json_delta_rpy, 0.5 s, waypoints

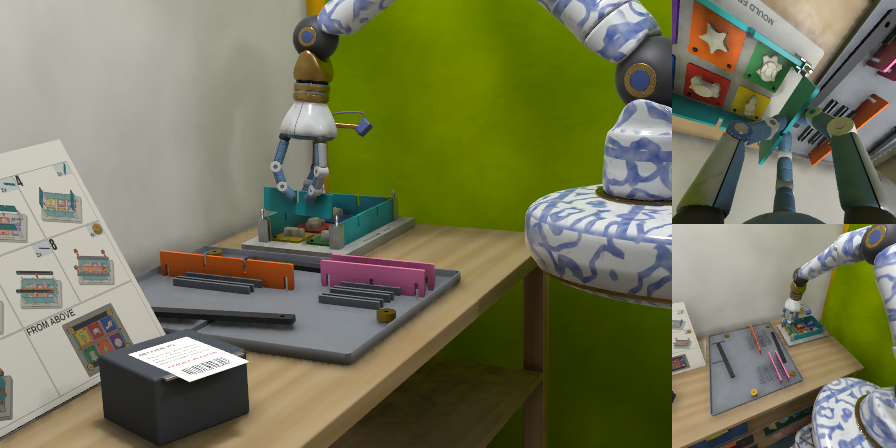R 608 32 906, 5 16 -99, 2 99 16, 14, tips 0 -5 145, 17 11 147, -17 11 147. Base. Camera -255 1605 1286, 44 -87 -24, -89 -45 -4

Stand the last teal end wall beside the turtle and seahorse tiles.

{"arm": {"position": {"x": -1.8, "y": 0.4, "z": -18.9}, "rotation": {"roll": -0.3, "pitch": -2.6, "yaw": -0.2}, "grip": 0.00, "thumb": {"thumb_x": 0.0, "thumb_y": 9.8, "thumb_z": -5.4}, "index": {"index_x": -2.2, "index_y": -9.3, "index_z": -2.5}, "middle": {"middle_x": 2.7, "middle_y": -9.7, "middle_z": -2.9}}, "base": {"forward": 0.0, "left": 0.2, "turn_left": 0.0}}
